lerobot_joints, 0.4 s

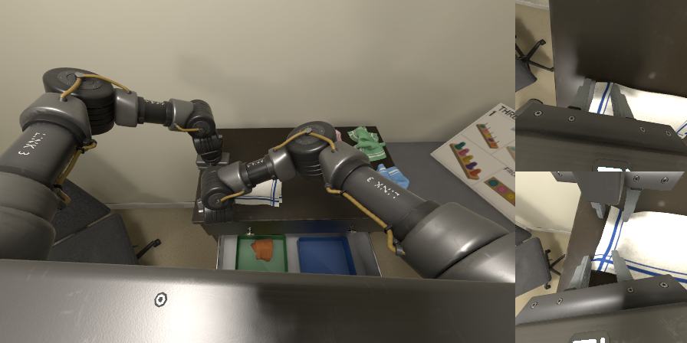R joints 70 -20 -115 85 -61 -55 -16, 427 169 404, 56 26 -79, 43 -91 0, 38. L joints 83 20 -116 90 -60 -9 -20, 521 170 401, 5 0 -100, 0 -100 0, 36. Torso joints 933. Base. Camera 120 3 1053, 54 2 -84, 4 -100 0
{"right_j1.pos": 69.5, "right_j2.pos": -19.7, "right_j3.pos": -114.7, "right_j4.pos": 84.8, "right_j5.pos": -60.6, "right_j6.pos": -55.0, "right_j7.pos": -15.8, "right_grip.pos": 34, "left_j1.pos": 83.4, "left_j2.pos": 19.6, "left_j3.pos": -116.5, "left_j4.pos": 90.0, "left_j5.pos": -60.2, "left_j6.pos": -8.8, "left_j7.pos": -19.7, "left_grip.pos": 33, "t1.pos": 933.5, "forward.pos": 0.0, "left.pos": 0.0, "turn_left.pos": 0.0}

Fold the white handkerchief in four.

{"right_j1.pos": 69.4, "right_j2.pos": -19.8, "right_j3.pos": -115.0, "right_j4.pos": 84.5, "right_j5.pos": -59.9, "right_j6.pos": -55.0, "right_j7.pos": -16.3, "right_grip.pos": 25, "left_j1.pos": 83.2, "left_j2.pos": 19.5, "left_j3.pos": -116.7, "left_j4.pos": 90.0, "left_j5.pos": -60.2, "left_j6.pos": -9.1, "left_j7.pos": -19.6, "left_grip.pos": 0, "t1.pos": 933.0, "forward.pos": 0.1, "left.pos": 0.0, "turn_left.pos": 0.0}
